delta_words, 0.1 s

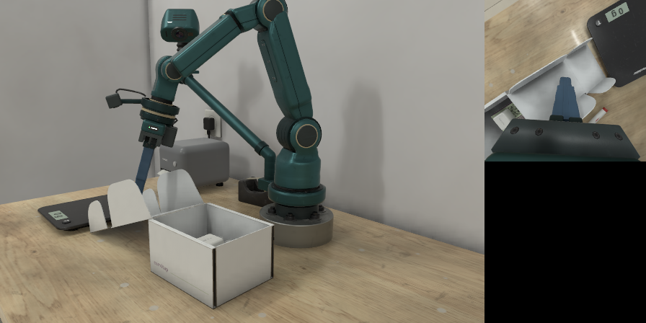R -195 216 740, -28 96 -5, -12 2 99, 0. Camera 318, 0 21 98, 100 0 0

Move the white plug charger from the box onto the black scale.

R right 45 up 29 near 37 tipaway 2 ccw 12 tipleft 1 open 1
